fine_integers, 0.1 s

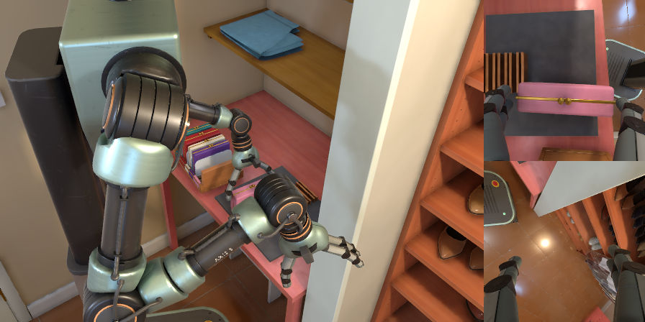R 362 -266 398, 41 0 -91, 91 -5 40, 126, tips 0 -75 146, 12 74 147, -12 74 147. L 330 278 97, 15 -28 -95, -94 -34 -5, 126, tips 0 85 139, 12 -84 140, -12 -84 140. Base. Camera 112 -795 1185, 13 74 -66, 99 -17 0
36222,-26573,39787,20429,19482,4341,12610,0,-7490,14558,1151,7365,14673,-1152,7365,14673,32973,27839,9713,24235,-17169,4281,12610,0,8515,13902,1152,-8438,14036,-1151,-8437,14039,0,0,0

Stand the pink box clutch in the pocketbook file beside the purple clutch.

36194,-26551,39797,20423,19479,4339,12610,0,-7487,14560,1151,7360,14675,-1152,7360,14675,32938,27861,9441,24240,-17164,4305,12610,0,7515,14502,1151,-7238,14636,-1151,-7237,14639,14,-5,-2
